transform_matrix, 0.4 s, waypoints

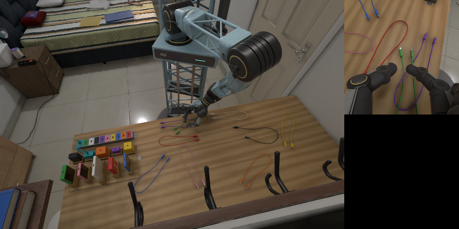R 315 129 91, 43 -48 -76, -70 -71 5, 18, tips 0 -22 175, 30 125 157, 0 20 178, -30 122 160. Camera 904 252 1016, -54 -21 -81, -31 95 -4
matrix: 0.564 -0.705 0.430 0.315 -0.518 -0.708 -0.481 0.129 0.643 0.048 -0.764 0.091; gripper: 0.018; thumb: 0.000 -0.022 0.175; index: 0.030 0.125 0.157; middle: 0.000 0.020 0.178; ring: -0.030 0.122 0.160

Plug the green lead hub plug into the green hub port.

matrix: 0.639 -0.583 0.502 0.349 -0.425 -0.811 -0.402 0.090 0.641 0.044 -0.766 0.050; index: 0.030 0.125 0.156; ring: -0.030 0.126 0.156
